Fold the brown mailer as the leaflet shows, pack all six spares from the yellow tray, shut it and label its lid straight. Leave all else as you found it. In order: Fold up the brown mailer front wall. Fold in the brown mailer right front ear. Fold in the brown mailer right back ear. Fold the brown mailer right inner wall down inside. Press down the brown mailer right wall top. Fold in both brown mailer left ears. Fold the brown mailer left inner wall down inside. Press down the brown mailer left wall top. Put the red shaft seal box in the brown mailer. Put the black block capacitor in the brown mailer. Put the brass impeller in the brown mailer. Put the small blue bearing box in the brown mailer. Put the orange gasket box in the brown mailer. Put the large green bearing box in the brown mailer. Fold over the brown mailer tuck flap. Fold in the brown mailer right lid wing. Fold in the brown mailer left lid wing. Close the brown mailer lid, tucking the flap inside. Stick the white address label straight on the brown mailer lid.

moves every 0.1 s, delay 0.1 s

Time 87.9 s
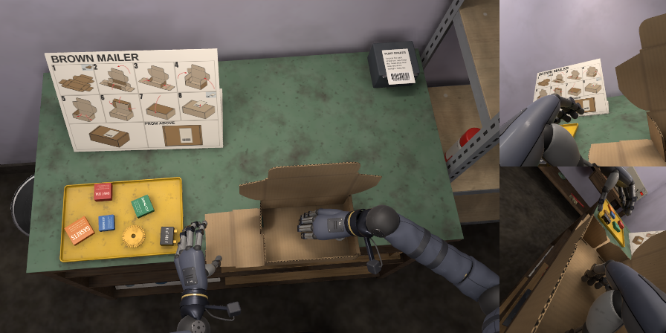C569 R550813322498598518400498498081t514497624i520593625m504594625r488595622l472596607e642776276 L480794314532572561539548422083t515503624i521405625m504405626r488404622l473404607e418740218

L511499515477508488500
L510499514480507489500
L509501512482507489500
L513499512482506492500
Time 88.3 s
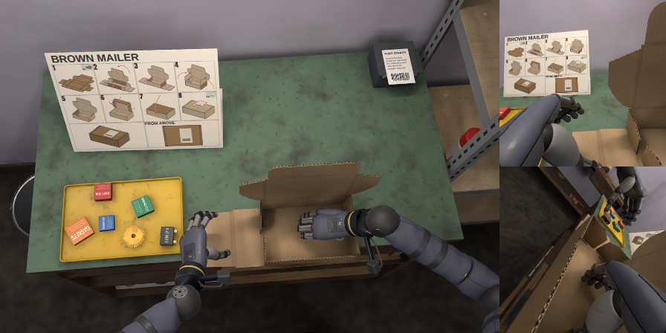C569 R550813322498598518400498498081t514497624i520593625m504594625r488595622l472596607e642776276 L485793318551580532535515407081t515501625i521405625m504405626r488404622l473404607e418737223

L522498511481505497500
L529498509479504500500e509504539
L531500507478502500500e512503543
L531502505476497498500
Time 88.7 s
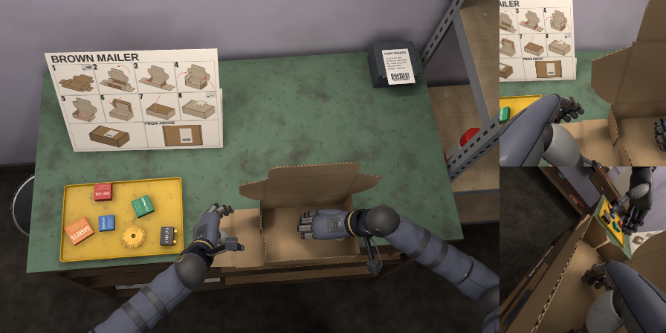C569 R550813322498598518400498498081t514497624i520593625m504594625r488595622l472596607e642776276 L497792321555584505530486405081t515501625i521405625m504405626r488404622l473404607e421738238

L529506504473491495500
L526509504477483493500
L524511504485476494500
L521515503496475501500t500507499i500494500m500493499r500493500l499494497
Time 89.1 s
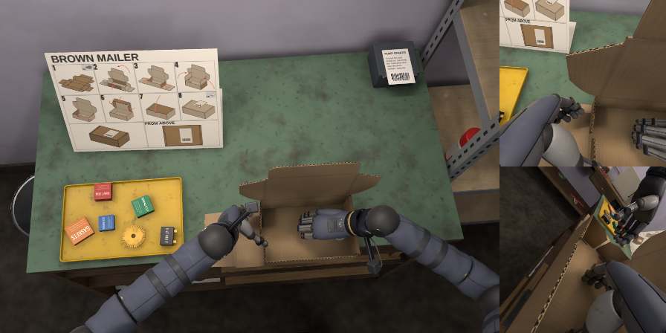C569 R550813322498598518400498498081t514497624i520593625m504594625r488595622l472596607e642776276 L509795321563578493547455424081t515501625i521405625m504405626r488404622l473404607e429743253

L517517502509479510500m500493500
L511515504519490512500
L506511507526505508500i500498500e501513494
L501508506522511505500t500501500l500498499e494507487
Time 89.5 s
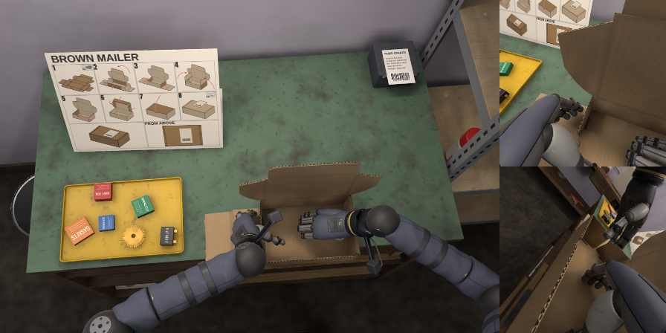C569 R550813322498598518400498498081t514498624i520594625m504594625r488595622l472596607e642776276 L514801324552583521562480424095t515508624i521398625m504398626r488398622l472400605e434750256

L499504502511507502500
hold
hold
hold
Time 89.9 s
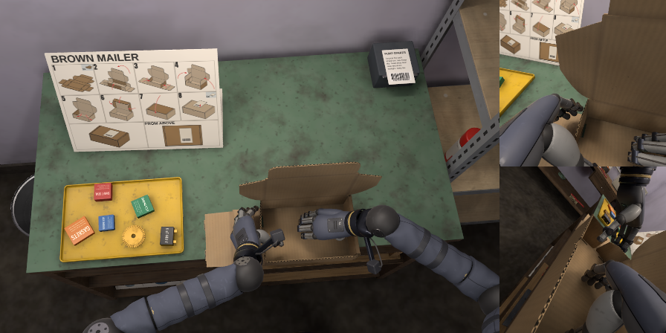C569 R550813322498598518400498498081t514497624i520594625m504594625r488595622l472596607e642776276 L514802324552581526558489419096t515509624i521398625m504398626r488398622l472398604e432751254

hold
hold
hold
L500502502
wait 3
L495491494492499498500t500499501i500501500m500501500
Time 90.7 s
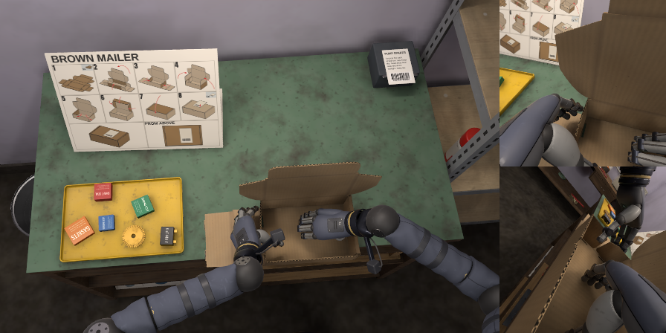C569 R550813322498598518400498498081t514497624i520593625m504594625r488595622l472596607e642776276 L514802324552581526558489419096t515509624i521398625m504398626r488398622l472398604e432751254

L490482487487499499500t500493501i500505500m500504500r500504500l500503502
L484482488496507507500i500505500m500504500r500505500l500504502
L481488492507516516500i500505500m500504500r500505500
L478491495513520520500t500501500i500501500m500500499r500504500l500503501
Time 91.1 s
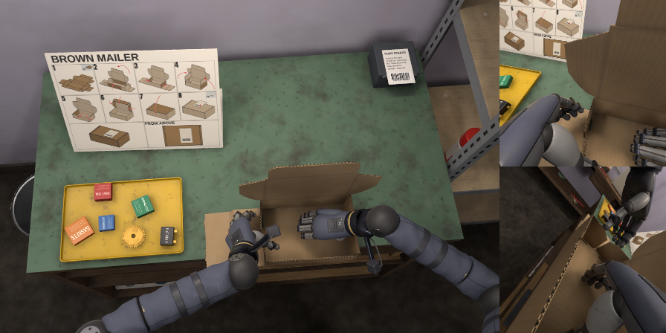C569 R550813322498598518400498498081t514498624i520594625m504594625r488595622l472596607e642776276 L509796319548586517553487416085t515502625i521403625m504401626r488402622l472402605e428744250

L478492495515521521500t500493501i500504501m500502500
L477497492516519521500t500499500i500501500m500503500r500501500l500499500
L475503488518515520500t500494500i500503500m500502500l500500501
L473510485521511518500t500487500i500507500m500504500
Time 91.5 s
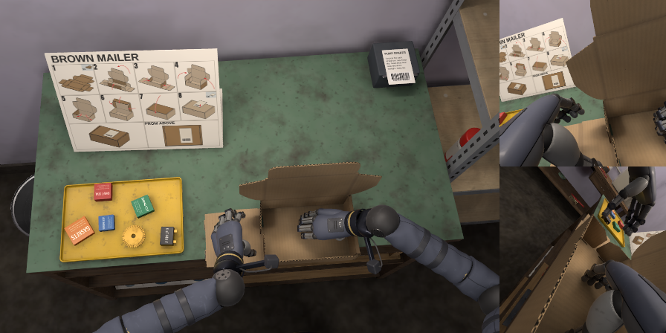C569 R550813322498598518400498498081t514497624i520594625m504594625r488595622l472596607e642776276 L499793316528593525529517406079t515499625i521406626m504403625r488405622l472403606e423740242

L472515482522508516500t500503499i500499500m500501500
L474517481523505513500l500499500e494500470
L476517482523503511500t500509499m500499500
L478518483525501507500
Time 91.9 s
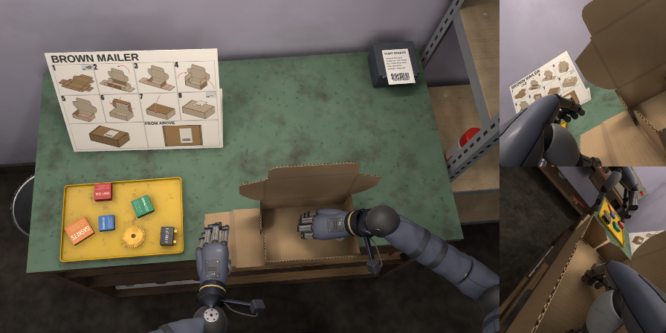C569 R550813322498598518400498498081t514497624i520594625m504594625r488595622l472596607e642776276 L486798309509582556507556417079t515500625i521406626m504406625r488405622l472405607e418740225

L481519483528498501500
L485521484531497496500
L489523488532497494500
L493523495528497494500e521545517
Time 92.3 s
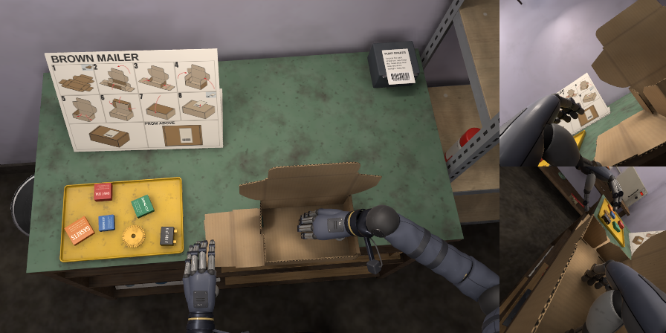C569 R550813322498598518400498498081t514497624i520594625m504594625r488595622l472596607e642776276 L478805302505552585508585448081t515501624i521405626m504405625r488405622l472404606e422752224

L497517510518498496500
L499510519509499498500
L499505514
L500502505
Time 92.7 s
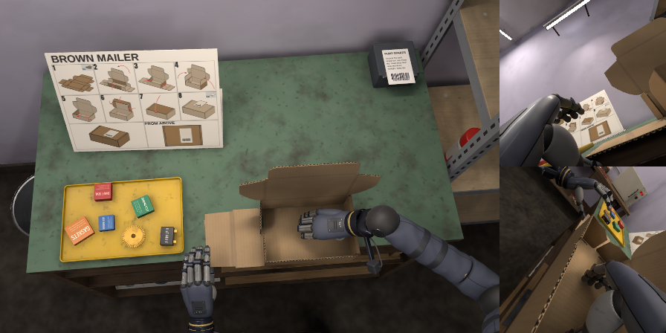C569 R550813322498598518400498498081t514497624i520593625m504594625r488595622l472596607e642776276 L477810306506530595512594470081t515501624i521405626m504405625r488405622l472404606e428762230

hold
hold
L498487505494500495500
L497474508487500490500
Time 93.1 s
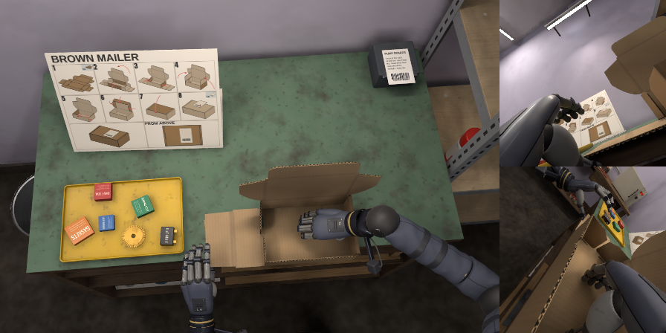C569 R550813322498598518400498498082t514497624i520593625m504594625r488595622l472596607e642776276 L477810306506531595513594468081t515501624i521406626m504405625r488405622l472404606e426760229

L498471510482501486500
L500474512478501484500
L501476513477501484500
L502479513477502484500
